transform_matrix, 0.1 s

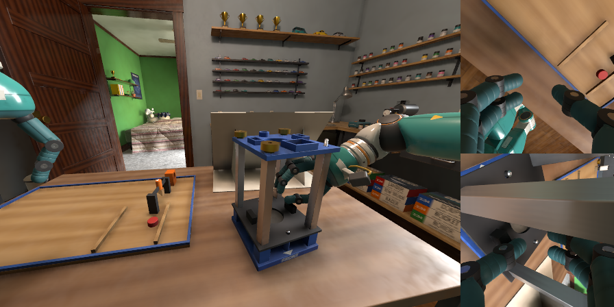R 527 14 98, -23 78 -58, -17 56 81, 22, tips 0 -20 145, 12 19 146, -12 19 146. L 281 400 182, 0 0 -100, 94 -34 0, 31, tips 0 24 145, 12 -23 146, -12 -23 147. Base. Head 19 17. Camera 195 31 285, 90 32 -30, 33 -94 0
right matrix: -0.958 -0.169 -0.231 0.527 -0.286 0.556 0.780 0.014 -0.003 0.814 -0.581 0.098; gripper: 0.022; thumb: 0.000 -0.020 0.145; index: 0.012 0.019 0.146; middle: -0.012 0.019 0.146
left matrix: 0.336 0.942 -0.004 0.281 0.942 -0.336 -0.004 0.400 -0.005 -0.002 -1.000 0.182; gripper: 0.031; thumb: 0.000 0.024 0.145; index: 0.012 -0.023 0.146; middle: -0.012 -0.023 0.147
base: 0.000 0.000 0.000
head: 0.339 0.301

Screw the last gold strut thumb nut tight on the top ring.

right matrix: -0.958 -0.168 -0.232 0.528 -0.286 0.557 0.780 0.013 -0.002 0.814 -0.581 0.097; gripper: 0.025; thumb: 0.000 -0.022 0.146
left matrix: 0.193 0.981 -0.007 0.260 0.981 -0.193 0.003 0.449 0.001 -0.007 -1.000 0.166; thumb: 0.000 0.025 0.145
